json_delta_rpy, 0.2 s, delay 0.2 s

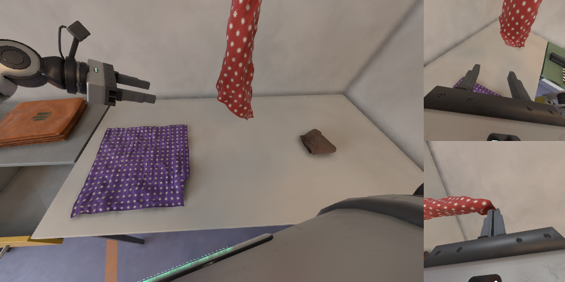R 462 -226 1483, 93 -10 -36, 36 -4 93, 2. L 490 39 1121, 15 -86 -50, -99 -17 0, 61. Base. Head -17 52. Camera 112 -22 1342, 59 -18 -78, -30 -96 0

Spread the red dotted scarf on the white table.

{"right": {"grip": 0.03}}
